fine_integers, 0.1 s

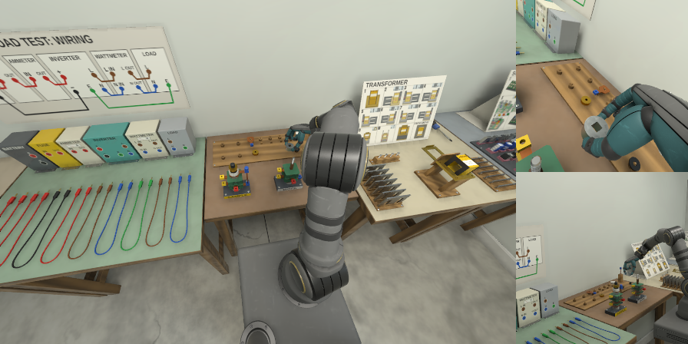R 476 -62 149, -15 36 -92, 92 40 1, 16, tips 13 20 104, 13 59 105, 6 37 53. Base. Head -10 52. Camera 14 146 613, 61 -11 -79, -17 -99 0
47564,-6160,14893,-15268,-23409,-3139,1553,1319,1968,10399,1282,5854,10506,559,3709,5308,0,0,0,-1733,9087

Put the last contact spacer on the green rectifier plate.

42437,-5868,18405,-15201,-23367,-3089,88,1394,2890,10192,1445,4934,10270,557,3711,5299,-20,-5,-1,-1735,9087
